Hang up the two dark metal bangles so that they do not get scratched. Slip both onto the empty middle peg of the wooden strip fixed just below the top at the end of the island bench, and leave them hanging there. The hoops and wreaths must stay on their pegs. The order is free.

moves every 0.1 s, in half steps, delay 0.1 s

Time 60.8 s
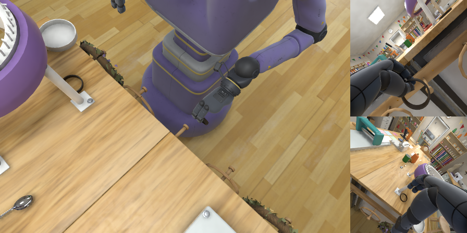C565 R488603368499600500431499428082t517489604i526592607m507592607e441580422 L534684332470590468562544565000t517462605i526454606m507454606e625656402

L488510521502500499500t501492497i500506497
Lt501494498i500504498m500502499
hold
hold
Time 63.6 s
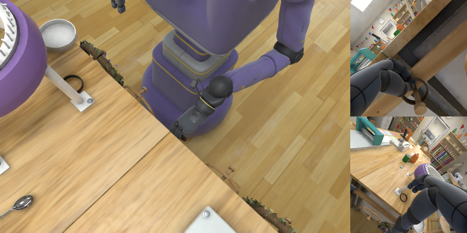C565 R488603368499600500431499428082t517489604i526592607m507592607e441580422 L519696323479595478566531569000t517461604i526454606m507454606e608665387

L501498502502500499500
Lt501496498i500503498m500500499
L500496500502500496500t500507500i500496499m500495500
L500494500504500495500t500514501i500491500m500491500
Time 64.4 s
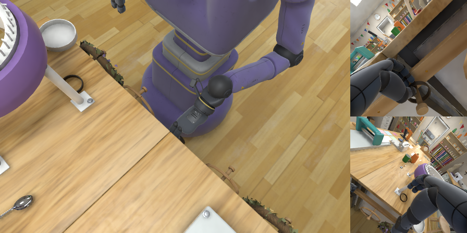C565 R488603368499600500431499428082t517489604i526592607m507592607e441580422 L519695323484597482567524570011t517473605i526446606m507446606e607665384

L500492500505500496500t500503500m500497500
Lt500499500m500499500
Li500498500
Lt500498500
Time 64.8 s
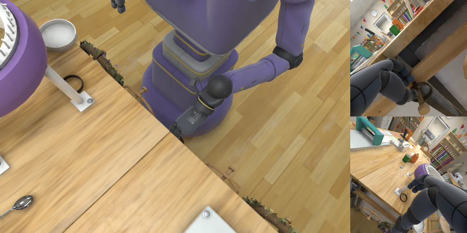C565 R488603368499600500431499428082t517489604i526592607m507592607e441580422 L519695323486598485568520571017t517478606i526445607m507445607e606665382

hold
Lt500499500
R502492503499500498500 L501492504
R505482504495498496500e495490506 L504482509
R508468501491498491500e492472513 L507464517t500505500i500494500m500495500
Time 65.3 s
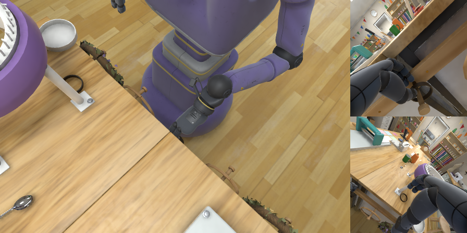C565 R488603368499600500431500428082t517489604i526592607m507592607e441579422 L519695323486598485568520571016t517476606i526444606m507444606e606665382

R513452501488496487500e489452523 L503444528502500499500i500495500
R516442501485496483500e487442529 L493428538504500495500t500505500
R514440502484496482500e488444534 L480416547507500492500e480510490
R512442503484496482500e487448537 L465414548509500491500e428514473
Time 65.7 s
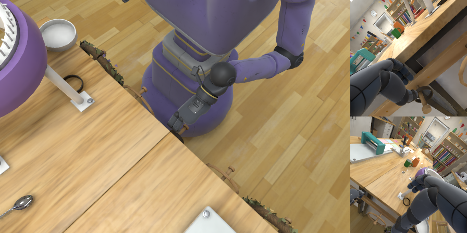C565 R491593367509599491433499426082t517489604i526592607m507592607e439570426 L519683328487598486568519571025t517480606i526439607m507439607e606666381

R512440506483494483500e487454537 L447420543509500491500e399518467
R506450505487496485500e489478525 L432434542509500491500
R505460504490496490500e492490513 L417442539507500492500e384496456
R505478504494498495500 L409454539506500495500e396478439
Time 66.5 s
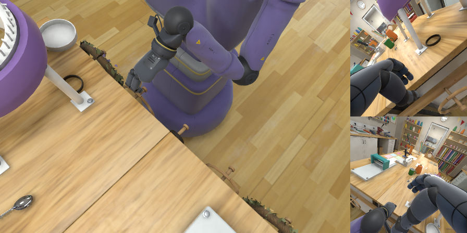C565 R495578367524595478436499423082t517489604i526592607m507592607e436560434 L488658347497600496569505572026t517481606i526439607m507439607e565662362

L407488556505500496500e414448471
L407490553505500496500e415444478
R501498502 L409490549506500498500e418438483
L414496531504500499500e431444493
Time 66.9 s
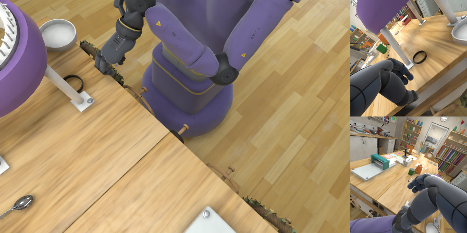C565 R495578367524595478436499423082t517489604i526592607m507592607e436560434 L467656359502600500569499572026t517481606i526439607m507439607e545650355

L420506499503500500500e446458504
L436512477503500500500e464468502
L457514472e480472490
L478508477e492480486
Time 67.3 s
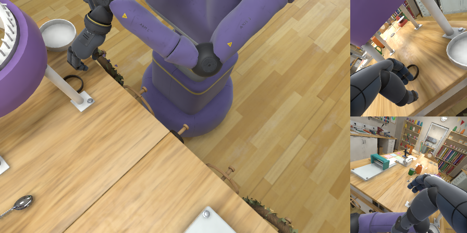C565 R494578367524595478436499423082t517489604i526592607m507592607e436560434 L451657362503600502569496573026t517481606i526439607m507439607e533640355

L493502488e499490491
hold
hold
hold
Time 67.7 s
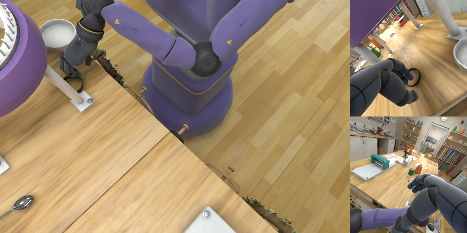C565 R495578367524595478436499423082t517489604i526592607m507592607e437560434 L446659358503600503569496573026t517481606i526439607m507439607e532637353

hold
hold
hold
R504496502 L501498502
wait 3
L494510492
L485524483
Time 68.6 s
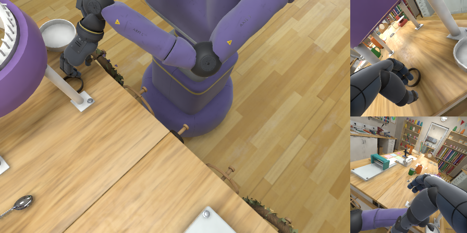C565 R495578367524595478436499423082t517489604i526592607m507592607e437559434 L446660357502600503569496572026t517481606i526439607m507439607e532637353

L485530483
L492530489
L496526495
L500518500
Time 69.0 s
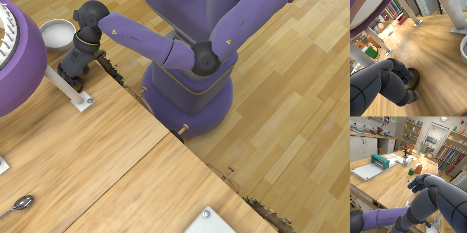C565 R495578367524595478436499423082t517489604i526592607m507592607e437559434 L443667354503600503569496573026t517481606i526439607m507439607e532638354

L501506502
hold
hold
L506502505i500499501m500499501
L511500512i500498501m500498501
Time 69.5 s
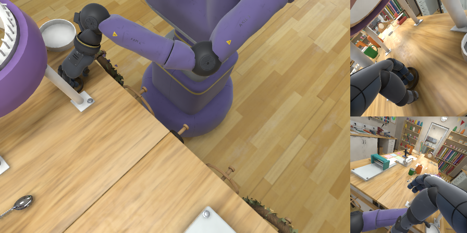C565 R495578367524595478436499423082t517489604i526592607m507592607e437559434 L443668354502600502569497573025t517481606i526440606m507440606e532639354

L522498523
R502496503 L534496532
L539496541
L541496542m500501500
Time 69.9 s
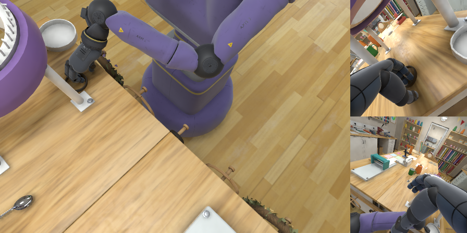C565 R495578367524595478436499423082t517489604i526592607m507592607e437559434 L448667359502600502569497573027t517481606i526438607m507438607e534641354

L533498535i500501500
L523498525
L512498513
hold
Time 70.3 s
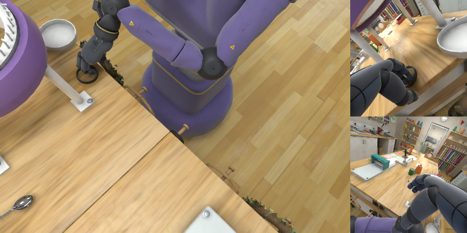C565 R495578367524595478436499423082t517489604i526592607m507592607e437559434 L454667365502600503569497573027t517481606i526438607m507438607e538645356

hold
L511500512491502509500e512506493
L522504523480502517500e527516493
L528506529475500523500
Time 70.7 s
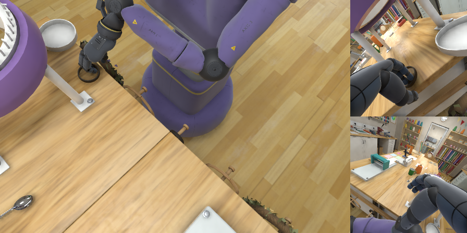C565 R495578367524595478436499423082t517489604i526592607m507592607e437559434 L456668367498600498569503572027t517481606i526439607m507439607e539646355

L528506529473500524500
L519508519473500524500
L507508510473500527500
L502508503472500526500
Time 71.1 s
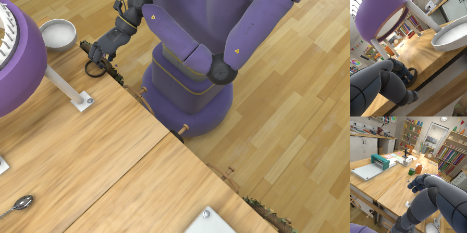C565 R495578368524595478436499423082t517489604i526592607m507592607e437559434 L460669371479595478566531569027t517481606i526439607m507439607e546651355

L500508500472500526500t500494500i500506500m500506500e514504495
L499508498472500526500
L498508497472500526500i500506500m500506500
L498510497473500524500t500496500i500500499m500501500
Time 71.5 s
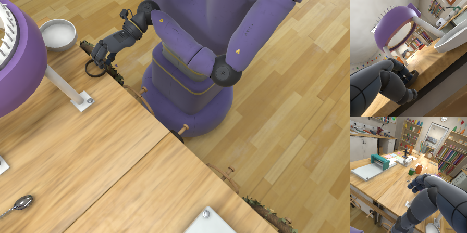C565 R495578367524595478436499423082t517489604i526592607m507592607e437559434 L459671370461582458556557559018t517476606i526443607m507443607e550653355

L498512497473500524500t500495500
L498512497475500523500t500495500m500499500
L499510498477500522500t500495500
L500506500483500515500t500495500e495500504
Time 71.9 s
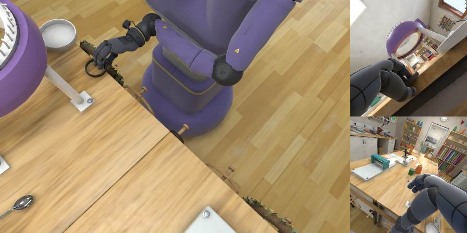C565 R495578367524595478436499423082t517489604i526592607m507592607e437559434 L458672370448565445545576547014t517472606i526443607m507443607e551655357

L503504500491500509500t500495500
Lt500495500m500501500
L503502500t500498499i500502500
L504500502t500496498i500505499m500503499
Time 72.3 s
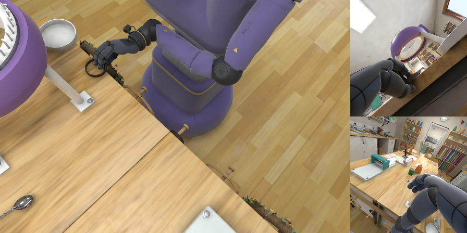C565 R495578367524595478436499423082t517489604i526592607m507592607e437560434 L458673370442556440538583540009t517467606i526442607m507442607e551655357

L505500504t500496498
Li500506498m500504499
L505502504499500498500
L506502505
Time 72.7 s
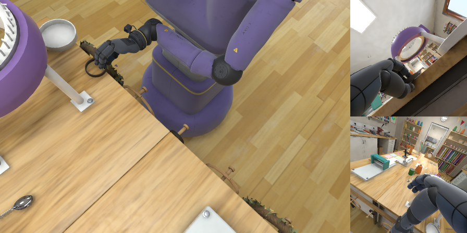C565 R495578367524595478436499423082t517489604i526592607m507592607e437559434 L459673370442555440538583540004t517462604i526443606m507443606e551655358

L506502505
L505502504
L505500504503498498500
L509498509505498494500
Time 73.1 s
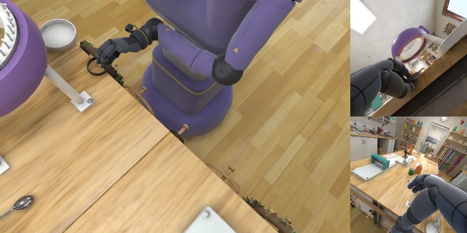C565 R495578367524595478436499423082t517489604i526592607m507592607e437559434 L459673371442555440538584540001t517462604i526445606m507445606e552655358

L512496513509500491500i500503499
L520488520513500488500t500498499i500503499
L529484526519500481500t500497499
L537484527522500479500t500502502i500503501m500503501e510502497
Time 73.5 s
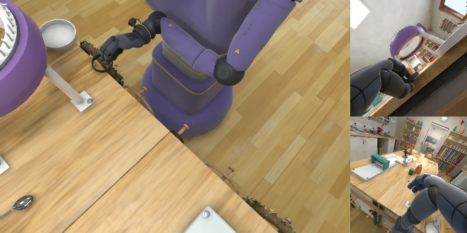C565 R495578367524595478436499423082t517489604i526592607m507592607e437559434 L463672375447565445545576547000t517461604i526447605m507447605e553656358

L544484520520498480500t500504502
L558490495515498487500t500507502i500503501m500503501
L572500467510500490500i500504500m500504500
L581506451509500491500i500505500m500505500e578486448
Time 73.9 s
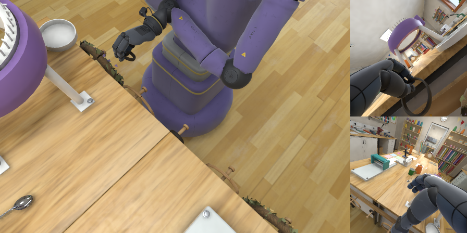C565 R495578368524595478436499423082t517489604i526592607m507592607e437559434 L475670376456578455554563556001t517466606i526450607m507450607e559657356

L582508445507500492500i500505500m500505500e583478444
L583508444505500494500t500497499i500501500m500500499e588472448
L583508444505500494500t501491498i500503498m500501499e592466453
L583508444508500494500t501487496i500506497m500502499e595458458
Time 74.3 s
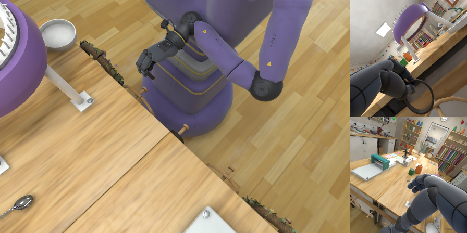C565 R495578367524595478436499423082t517489604i526592607m507592607e437560434 L491672365460582459557557559000t517468606i526454607m507454607e578653345

L583508444508498494500t501487496i500507497m500504499e594448463
L582508445505498494500t501490496i500507497m500503499e592440467
L580512447505500494500t501494498i500504498m500502499e590434474
L573522451507500492500t500497499i500502499m500501500e581438483
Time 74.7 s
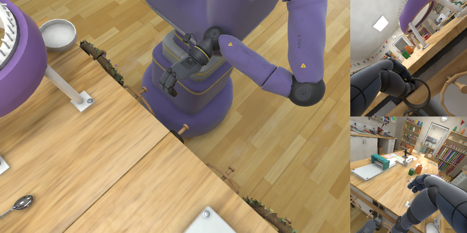C565 R495578367524595478436499423082t517489604i526592607m507592607e437559434 L511675351465586463560551562000t517462605i526455606m507455606e599642336

L567532456505500494500e567444490
L562540460505500494500
L557542463505500494500
L546534469505500496500
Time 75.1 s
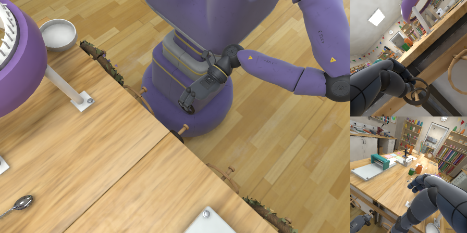C565 R495578367524595478436499423082t517489604i526592607m507592607e437560434 L526683341469590468562544565000t517463605i526454606m507454606e615629334

L533522478503500498500
L516510491
L504502499i500503498
Lt500496498
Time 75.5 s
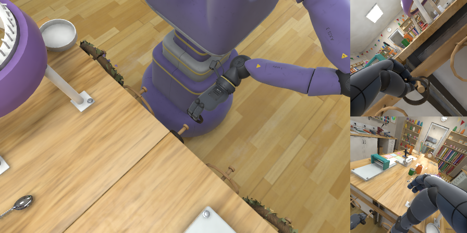C565 R495578367524595478436499423082t517489604i526592607m507592607e437560434 L532688337471591470563542566000t517463605i526454606m507454606e620624334

hold
Lt501495498i500504498
hold
hold
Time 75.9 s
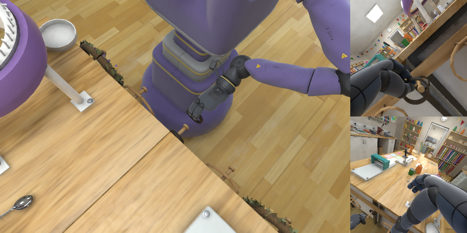C565 R495578367524595478436499423082t517489604i526592607m507592607e437560434 L532688337471591470563542566000t517463605i526454606m507454606e620624334

Lt501494498m500501499
hold
L498496504
Li500504498m500502499
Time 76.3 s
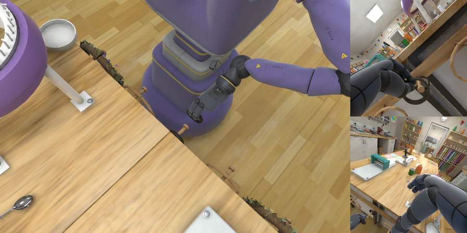C565 R495578367524595478436499423082t517489604i526592607m507592607e437560434 L532688337471591470563542566000t517462605i526454606m507454606e620624334

Lt501494498
hold
Lt501493498i500505498
L496508498
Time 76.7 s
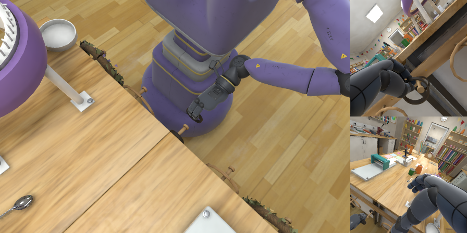C565 R495578367524595478436499423082t517489604i526592607m507592607e437560434 L532688337471591470563542566000t517462605i526454606m507454606e620624334

L489524491
L481530484
L476524478
L474514474
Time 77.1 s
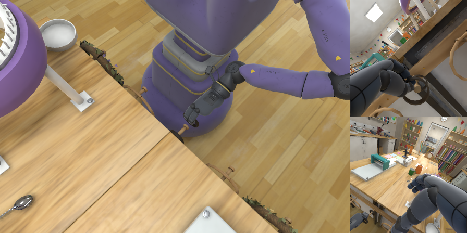C565 R495578367524595478436499423082t517489604i526592607m507592607e437560434 L529693335471591470563542565000t517462605i526454606m507454606e618627335

L474506474
L479504478502500499500e480502490
L484504485504500495500e482498489
L486502488509500491500
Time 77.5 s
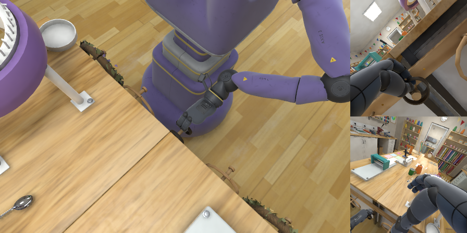C565 R495578367524595478436499423082t517489604i526592607m507592607e437560434 L523696328472591471563541566000t517462605i526454606m507454606e614629333

L490498490512500489500
L494496495510500490500
hold
L498498501502500499500
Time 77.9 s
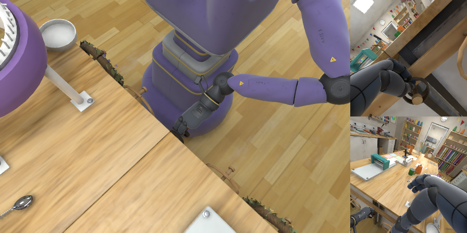C565 R495578367524595478436499423082t517489604i526592607m507592607e437559434 L522696327478595477566532568000t517462605i526454606m507454606e611627331

hold
Lt501493497
hold
hold
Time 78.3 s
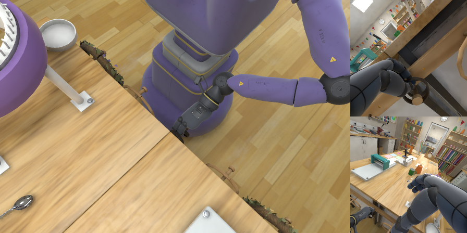C565 R495578367524595478436499423082t517489604i526592607m507592607e437560434 L521697327478595478566531569000t517462605i526454606m507454606e611627331

L503498500i500506497
Lt501492497
Lm500503499
hold
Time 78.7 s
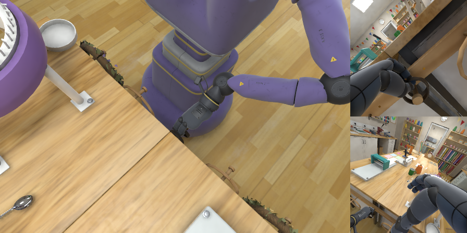C565 R495578367524595478436499423082t517489604i526592607m507592607e437560434 L522697326478595478566531569000t517461604i526454606m507454606e611627331

Lt501492497
Lt501494498i500505498m500502499
L501498502502500499500t500498499i500502499m500501499
L500496503502500496500t500501500i500499500m500499500
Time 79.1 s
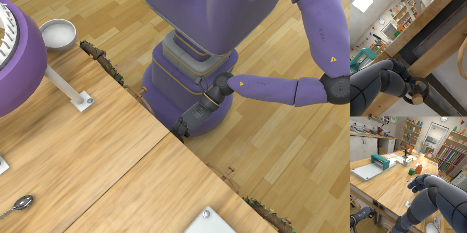C565 R495578367524595478436499423082t517489604i526592607m507592607e437560434 L522697326478595478566531569000t517461605i526454606m507454606e611627331

L498496501502500496500t500504500i500497500m500497500
L498494501505500496500t500510500i500492500m500492500
L500492503505500496500t500512500i500492500m500492500
L500492503504500495500t500512501
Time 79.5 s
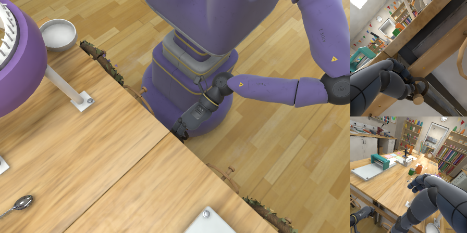C565 R495578367524595478436499423082t517489604i526592607m507592607e437560434 L522696326481596480567527569000t517465604i526451606m507451606e611626331

L498490501505500494500t500510501
L498488501506500495500t500504501
L500482503505500496500t500500501
L505474504t500505500i500493500m500493500
